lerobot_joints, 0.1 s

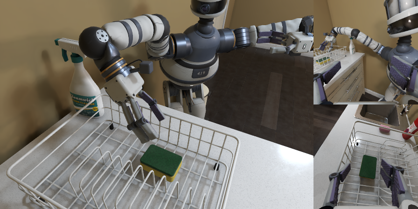R joints 150 10 -64 48 81 -97 76, 557 -389 141, 47 45 -76, 80 -58 16, 80. L joints 147 60 67 102 13 -72 94, 326 95 204, -35 -93 -7, -93 36 -3, 120. Torso joints 385. Camera 914 -495 496, -75 24 -62, 29 96 1
{"right_j1.pos": 150.3, "right_j2.pos": 9.9, "right_j3.pos": -64.1, "right_j4.pos": 48.4, "right_j5.pos": 81.5, "right_j6.pos": -96.7, "right_j7.pos": 75.5, "right_grip.pos": 67, "left_j1.pos": 146.7, "left_j2.pos": 60.0, "left_j3.pos": 66.7, "left_j4.pos": 102.4, "left_j5.pos": 12.7, "left_j6.pos": -71.6, "left_j7.pos": 93.9, "left_grip.pos": 100, "t1.pos": 385.3}

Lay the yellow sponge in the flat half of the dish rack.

{"right_j1.pos": 155.2, "right_j2.pos": 10.1, "right_j3.pos": -65.9, "right_j4.pos": 47.1, "right_j5.pos": 79.3, "right_j6.pos": -101.1, "right_j7.pos": 78.2, "right_grip.pos": 76, "left_j1.pos": 146.7, "left_j2.pos": 60.0, "left_j3.pos": 66.7, "left_j4.pos": 102.5, "left_j5.pos": 12.7, "left_j6.pos": -71.6, "left_j7.pos": 94.0, "left_grip.pos": 100, "t1.pos": 385.0}
